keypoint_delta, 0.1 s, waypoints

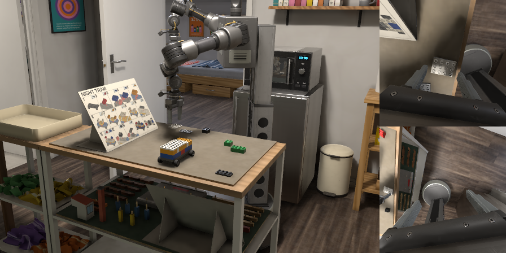R -100 286 2477, 0 100 0, -3 0 100, 110. L -79 583 2036, 0 100 0, 59 0 81, 72. Base. Camera 637, 0 29 96, 100 0 0

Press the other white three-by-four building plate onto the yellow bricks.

L501511500
